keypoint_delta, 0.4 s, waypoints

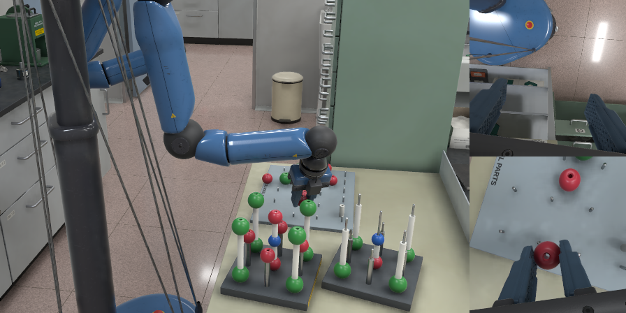R 176 689 1275, -10 90 42, 97 0 24, 30. L -186 613 1666, 0 100 0, 27 0 96, 94. Base. Camera 761, 0 41 91, 100 0 0

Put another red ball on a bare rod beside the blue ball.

R506430449532500516524500488 L499499500 B499501500
